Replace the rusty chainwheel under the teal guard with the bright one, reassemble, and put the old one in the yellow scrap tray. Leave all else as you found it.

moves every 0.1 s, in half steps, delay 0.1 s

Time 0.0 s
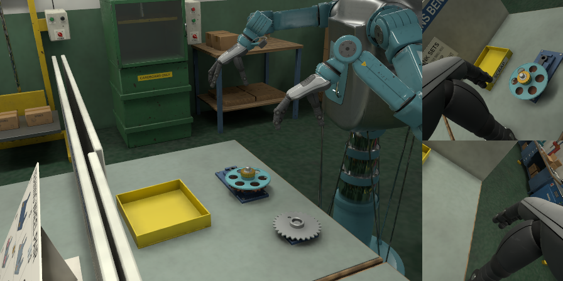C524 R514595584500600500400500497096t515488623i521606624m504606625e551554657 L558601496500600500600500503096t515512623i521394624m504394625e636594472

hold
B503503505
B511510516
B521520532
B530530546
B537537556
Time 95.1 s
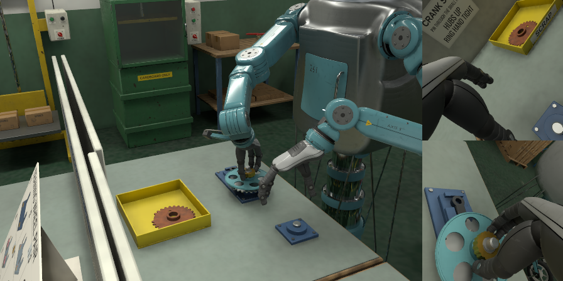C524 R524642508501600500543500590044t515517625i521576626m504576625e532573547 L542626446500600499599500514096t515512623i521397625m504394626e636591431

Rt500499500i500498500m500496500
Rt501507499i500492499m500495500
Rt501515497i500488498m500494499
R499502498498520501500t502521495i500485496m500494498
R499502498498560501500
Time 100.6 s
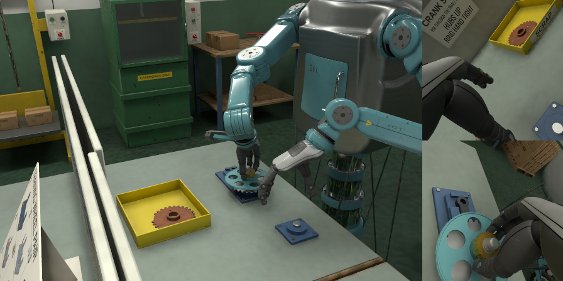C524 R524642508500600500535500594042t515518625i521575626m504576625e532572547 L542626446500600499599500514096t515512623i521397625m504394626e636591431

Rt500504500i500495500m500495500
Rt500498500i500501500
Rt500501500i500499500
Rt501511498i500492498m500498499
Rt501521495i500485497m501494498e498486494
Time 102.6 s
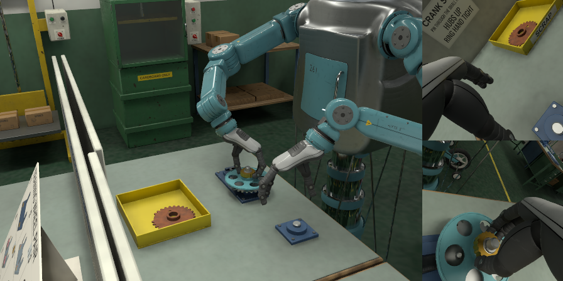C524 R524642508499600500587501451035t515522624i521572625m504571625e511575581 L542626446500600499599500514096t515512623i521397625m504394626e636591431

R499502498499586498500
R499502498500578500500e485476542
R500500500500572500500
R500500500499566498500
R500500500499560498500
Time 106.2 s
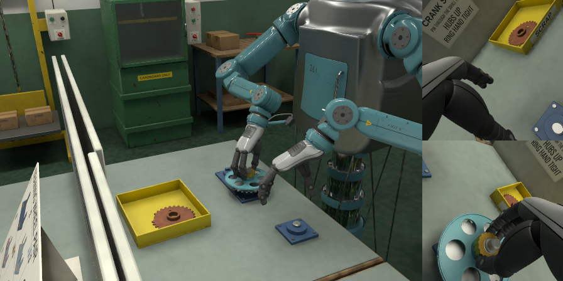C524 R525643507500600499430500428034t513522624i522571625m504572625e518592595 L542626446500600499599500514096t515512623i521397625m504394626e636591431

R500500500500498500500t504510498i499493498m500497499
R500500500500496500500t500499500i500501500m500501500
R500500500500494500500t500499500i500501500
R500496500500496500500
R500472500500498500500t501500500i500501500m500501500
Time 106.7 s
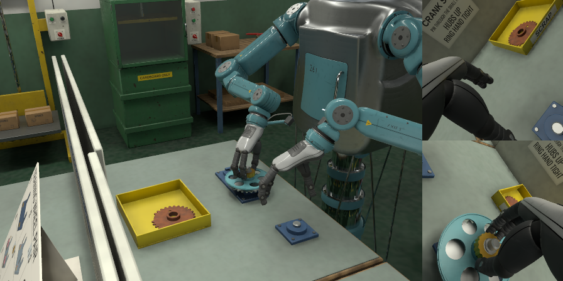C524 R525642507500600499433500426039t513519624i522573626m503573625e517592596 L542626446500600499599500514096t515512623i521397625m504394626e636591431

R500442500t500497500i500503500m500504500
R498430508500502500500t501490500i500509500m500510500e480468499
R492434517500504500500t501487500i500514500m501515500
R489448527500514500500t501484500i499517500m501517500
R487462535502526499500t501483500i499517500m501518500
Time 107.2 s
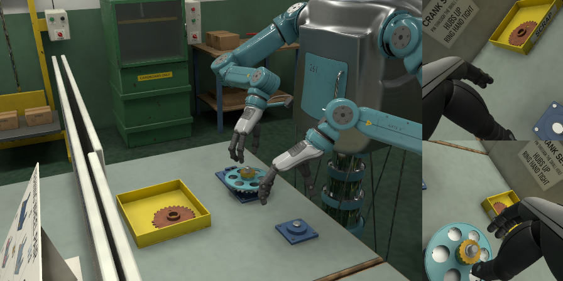C524 R524629509500600499433499426055t514512624i522581626m504582625e514586596 L542626446500600499599500514096t515512623i521397625m504394626e636591431

R483468543502532499500t501483499i500517499m500518500
R479470548503532501500t501485499i500513499m500513500
R477472549501530502500
R482474546500528500500t500496499i500503499
R487480535500522500500m500501500
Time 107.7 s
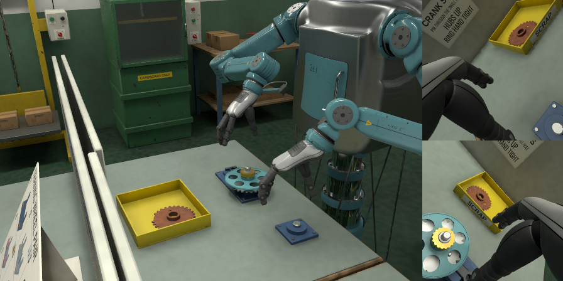C524 R519619522500600499414499449096t515488623i521604625m504605626e512585601 L542626446500600499599500514096t515512623i521397625m504394626e636591431

R490486524502516499500e494492506
R493492512
hold
R500500500501500502500
hold
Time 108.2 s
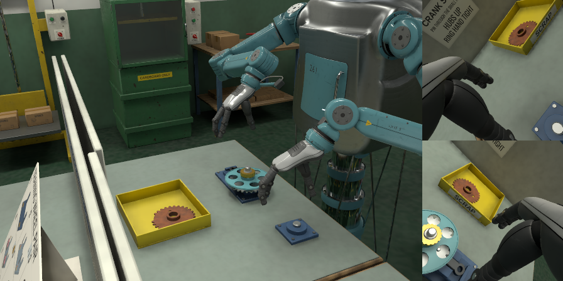C524 R517617526500600500410500457096t515488623i521603625m504606626e512583603 L542626446500600499599500514096t515512623i521397625m504394626e636591431

hold
hold
hold
hold
hold
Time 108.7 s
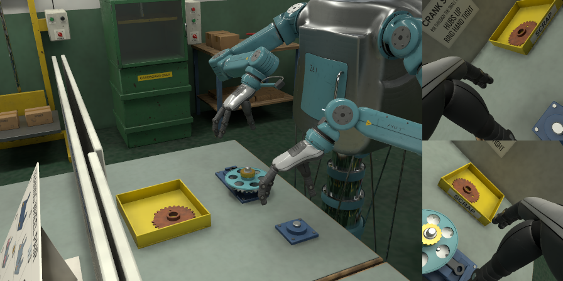C524 R517617526500600500410500457096t515488623i521604625m504606626e512583603 L542626446500600499599500514096t515512623i521397625m504394626e636591431

hold
hold
hold
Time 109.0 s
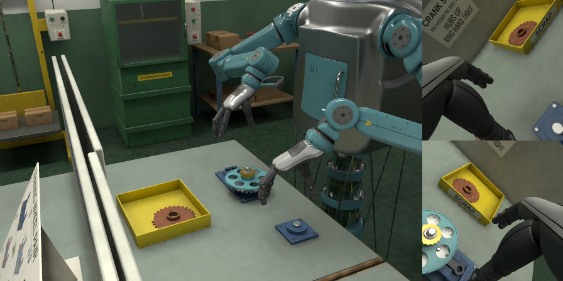C524 R517617526500600500410500457096t515488623i521604625m504606626e512583603 L542626446500600499599500514096t515512623i521397625m504394626e636591431

hold
hold
hold
hold
hold
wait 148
done
